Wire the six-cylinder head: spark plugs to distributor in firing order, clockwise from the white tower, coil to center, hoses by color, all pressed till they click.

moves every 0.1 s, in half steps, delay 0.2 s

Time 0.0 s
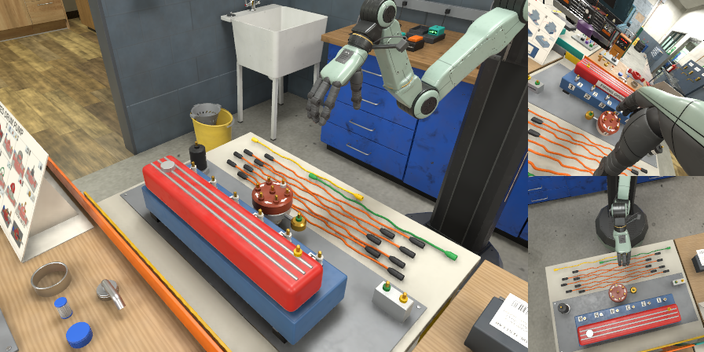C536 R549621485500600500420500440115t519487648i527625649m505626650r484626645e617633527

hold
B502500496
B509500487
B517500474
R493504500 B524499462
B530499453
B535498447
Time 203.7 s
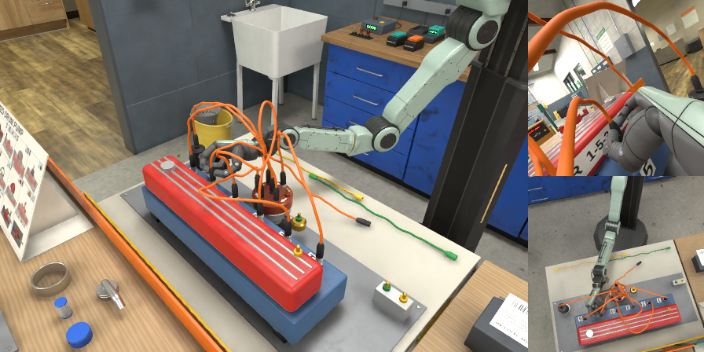C536 R460665473456537418410483541002t528541629i524570630m508554575r486552567e593666533

R498532492501480498500
R500532493499496497500
R501530491500512496500
R501524491502520497500
R501526491501522498500
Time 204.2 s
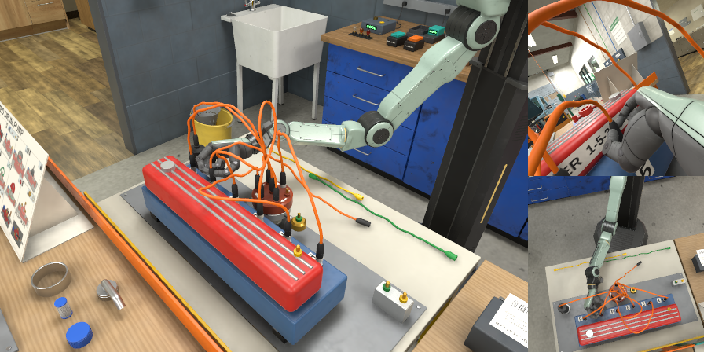C536 R460666473464537414407484532002t528541628i524570630m508554575r486552567e591665534

R501526491499522497500
R500526493499520497500
R500526493502514497500
R497526494502500497500
R497526494502486497500
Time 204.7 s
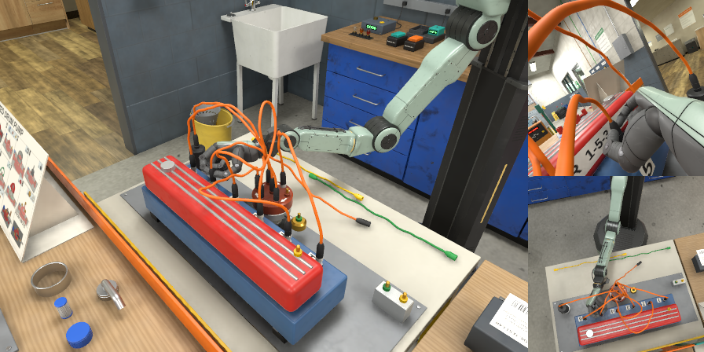C536 R460666473449537422414484548001t527541628i524570630m508554575r486552567e596667531

R496526495500480496500
R497526494500478496500
R497526494501478498500
R497526494502478497500
R500522493502492492500
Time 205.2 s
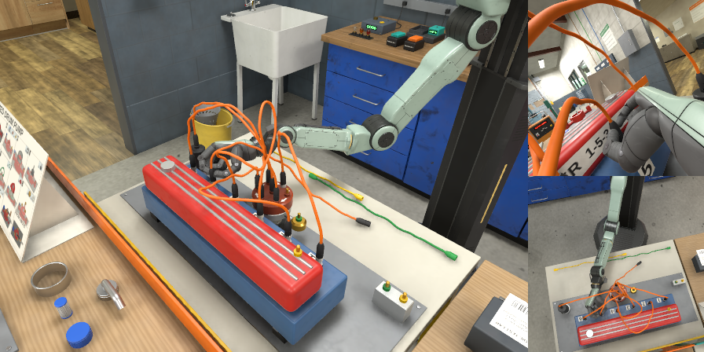C536 R460666473461537416408483536002t528541628i524570629m508554575r486552567e592665534

R501518494503510490500
R503512495503518490500
R503506495504516489500
R501500498505508487500
R502496501503504490500
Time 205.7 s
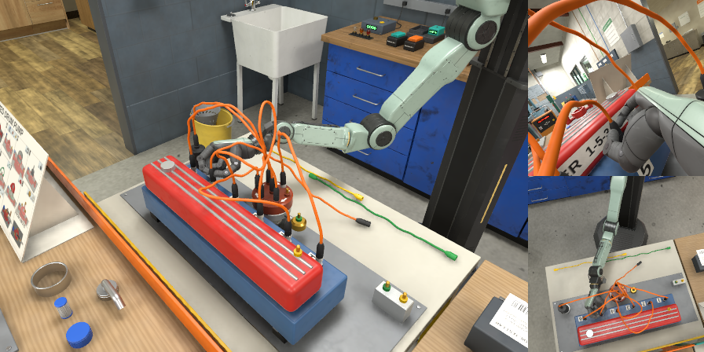C536 R460666473459542419409488539002t527541628i524570630m508554575r486552567e593666532

R502496501503502495500
R502496501501500498500
hold
hold
Rt500518490i504482490
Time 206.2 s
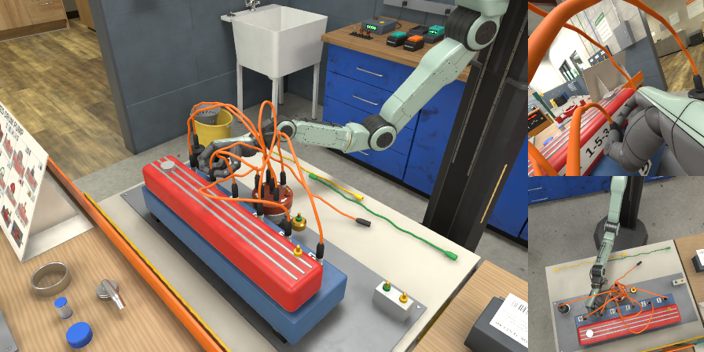C536 R460666473460545420409491541002t526541629i524570631m508554575r486552567e592665532

Rt500502499i500498499
Rt500499500i500501500
hold
Rt501499499
Ri500500499
Rt501496499i500504499
Rt498495500i499507499m500499506r500498505
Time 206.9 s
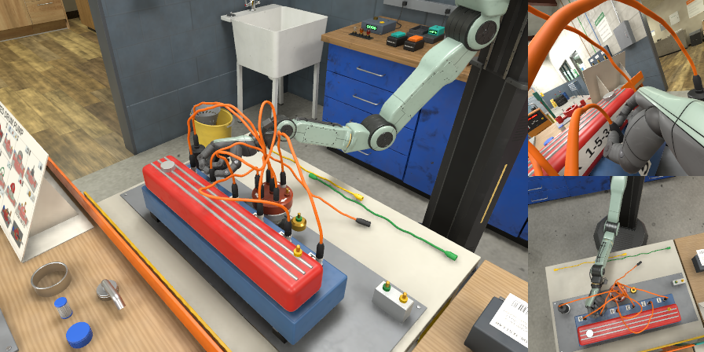C536 R460666473460545420409491541005t526539629i524572631m508554575r486552567e592665532

Rt497495500m500497509r500498506
Rt497499500i500502500m500499510r500499506
R502498504t498501500m500500507r500499507
R506490510i500499500m500500505r500499506
R519476527t499501500r500499505
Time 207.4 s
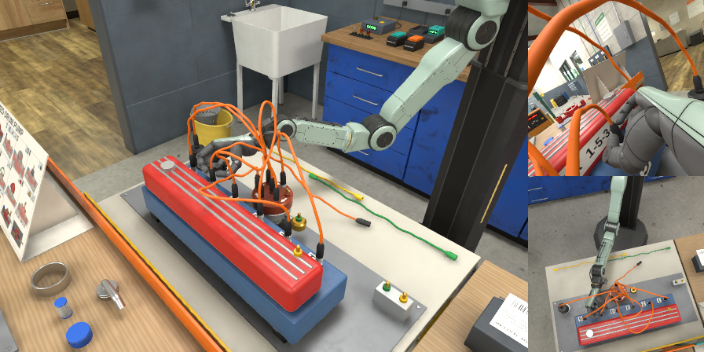C536 R460665473460545420409491540011t523535628i524578630m508553586r487550574e592665532

R542458552m500500502
R565454567502496501500
R585460565506490501500r500500501
R599478548515482502500
R610504517525470505500
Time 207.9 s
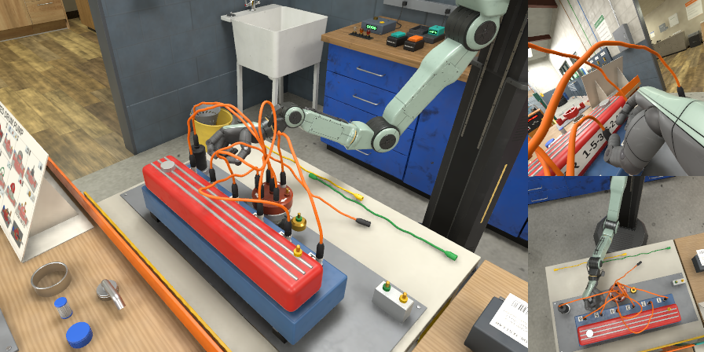C536 R472657485461546420408490539010t523536628i523577630m508552589r487549579e601672539

R617522493532460509500
R618528487533454510500
R618528487533452510500
R617530484535450511500
R615532476534448513500
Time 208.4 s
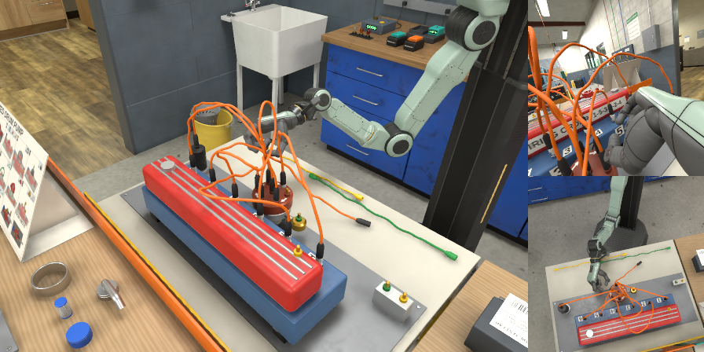C536 R503660487481564426403477505010t523536628i523577630m508553589r487549580e616680543

R612536470532446512500
R608542465532446512500
R599546460531444513500
R594550457531442513500
R589550454529442514500
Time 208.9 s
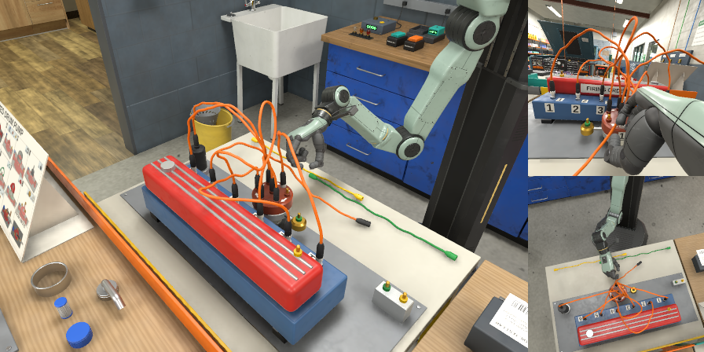C536 R537672480504586449419472448010t523536628i523577630m508553589r487549580e625683543

R588552451527442513500
R587554453527444513500
R577548459523450513500
R557536468517460510500
R535524479510474506500
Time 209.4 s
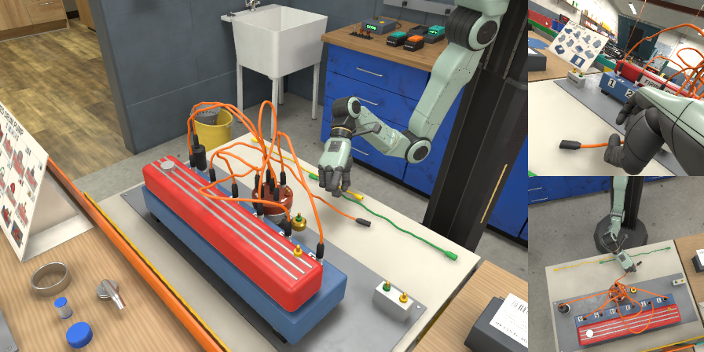C536 R559685470510596475456481412010t523536628i523577630m508553589r487549580e629684539

R515510490
hold
hold
hold
R506512497
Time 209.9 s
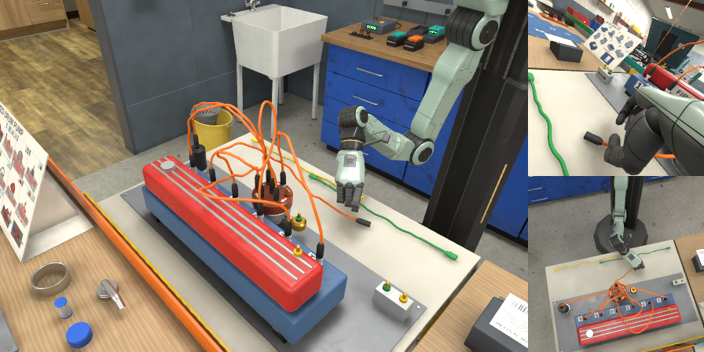C536 R565690466509598482471486405010t523536628i523577630m508553589r487549580e629684538

R514528496
R522542494
R525550493501500498500
R519550495
R511544497
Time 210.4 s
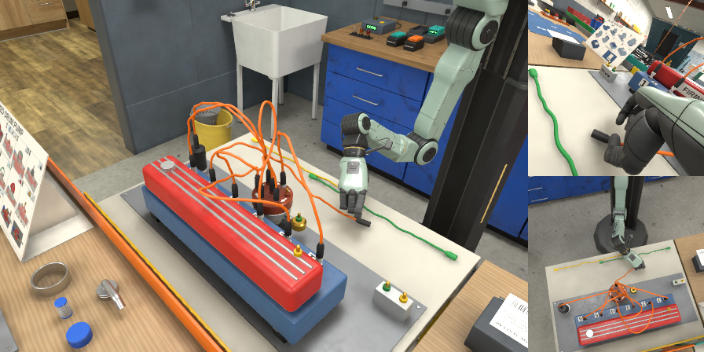C536 R570700465511598483471487405010t523536628i523577630m508553589r487549580e636686540

R504530498
R500518500t500501500i500499500
R500508500t500504500i501495500
R500504500
R500502500i501495500
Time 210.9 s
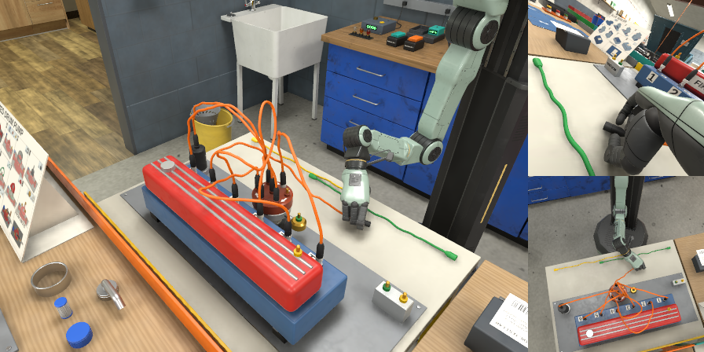C536 R571706464511598483471487405008t523537629i524576630m508553589r487549580e639686542

R500502500i500495500
R500502500t500502498i500496498
Rt502514492i503485491m500500497r500500497
Rt503526484i505477483m500500496r500500496
Rt504528483i506475482
